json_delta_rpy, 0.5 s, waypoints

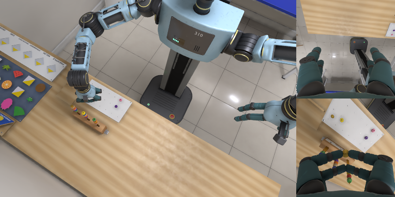R 513 -306 175, 0 0 -100, -58 82 0, 8, tips 19 -12 108, 19 12 108, -19 5 107, -19 -6 107. L 404 341 518, 0 0 -100, 0 -100 0, 112, tips 19 66 131, 19 -66 131, -19 -66 131, -19 66 131. Base. Camera 716 68 1078, -36 -12 -93, -47 88 6

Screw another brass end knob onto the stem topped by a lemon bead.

{"right": {"position": {"x": 63.3, "y": 34.6, "z": 6.5}, "rotation": {"roll": 0.2, "pitch": -0.2, "yaw": 49.5}, "grip": 0.00, "thumb": {"thumb_x": 0.0, "thumb_y": 4.8, "thumb_z": -3.1}, "index": {"index_x": 0.0, "index_y": -8.6, "index_z": -5.3}, "middle": {"middle_x": 0.0, "middle_y": -5.9, "middle_z": -4.9}, "ring": {"ring_x": 0.0, "ring_y": 5.9, "ring_z": -4.9}}, "left": {"position": {"x": -0.3, "y": 0.7, "z": -0.3}, "rotation": {"roll": -0.1, "pitch": 0.1, "yaw": 0.0}}, "base": {"forward": 0.3, "left": 0.4, "turn_left": 0.0}}
